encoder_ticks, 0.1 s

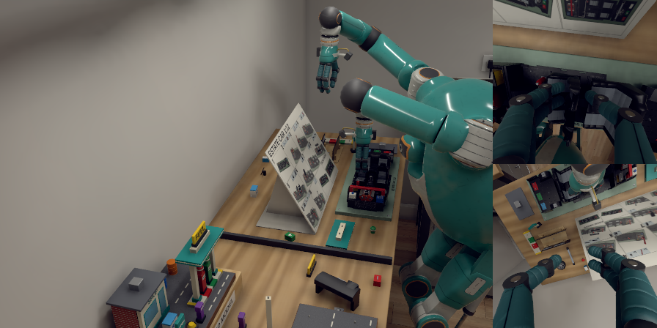R joints 112 90 -53 113 119 -113 -2, 386 -292 1130, 0 -1 -100, 51 86 -1, 40, tips 0 -29 145, 12 28 147, -12 28 147. L joints 133 4 -94 91 -72 70 8, 276 -177 872, 1 8 -100, -19 -98 -8, 30, tips 0 24 145, 12 -23 147, -12 -24 147. Torso joints 428. Base. Camera 529 1381 1688, 9 -89 -46, -100 -7 -6
3321,3068,1446,3330,3397,766,2023,40,0,-29,145,12,28,147,-12,28,147,3558,2090,982,3087,1228,2845,2142,30,0,24,145,12,-23,147,-12,-24,147,428,0,0,2048

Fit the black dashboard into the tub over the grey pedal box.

3320,3068,1446,3330,3397,766,2023,40,0,-28,145,12,28,147,-12,28,147,3567,2098,994,3090,1238,2856,2140,30,0,24,145,12,-23,147,-12,-23,147,428,0,0,2048
